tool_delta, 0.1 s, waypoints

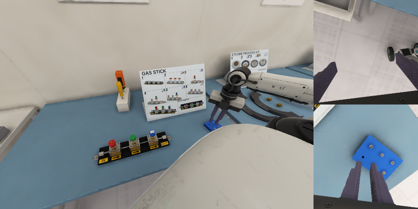R 311 441 369, 0 100 0, 83 0 -56, 19. L -547 161 -220, 0 100 0, 75 0 66, 128. Base. Head -41 41. Camera 1370, 0 66 75, 100 0 0

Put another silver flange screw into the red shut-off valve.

R510521503499501501500 L501500500 B500500500 E500500
